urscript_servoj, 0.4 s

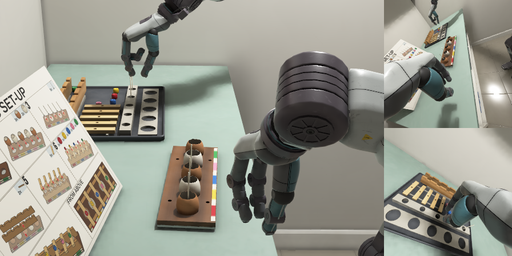R joints 82 75 -90 106 41 -52 67, 678 -477 131, 7 -2 -100, 96 -27 7, 4, tips 21 41 154, 24 76 155, 9 55 93. L joints 48 54 -32 92 95 -82 -60, 638 349 142, 0 -1 -100, -15 99 0, 20, tips 21 -38 153, 30 -78 155, 6 -78 154. Torso joints 554. Base. Camera 923 974 559, -25 -89 -38, -96 26 2
servoj([1.4325, 1.3018, -1.5686, 1.8559, 0.7173, -0.9037, 1.1705]) # right
rq_move(247) # right
set_thumb([0.021, 0.041, 0.154]) # right
set_index([0.024, 0.076, 0.155]) # right
set_middle([0.009, 0.055, 0.093]) # right
servoj([0.8313, 0.9444, -0.5639, 1.6003, 1.6498, -1.4295, -1.0529]) # left
rq_move(213) # left
set_thumb([0.021, -0.038, 0.153]) # left
set_index([0.030, -0.078, 0.155]) # left
set_middle([0.006, -0.078, 0.154]) # left
set_torso([0.554])
set_base([0.000, 0.000, 0.0000])

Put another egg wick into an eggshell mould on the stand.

servoj([1.4314, 1.3482, -1.5785, 1.7360, 0.8120, -0.7717, 1.0225]) # right
set_index([0.024, 0.075, 0.155]) # right
servoj([0.8328, 0.9457, -0.5628, 1.6025, 1.6504, -1.4304, -1.0517]) # left
rq_move(212) # left
set_base([0.000, 0.000, 0.0002])
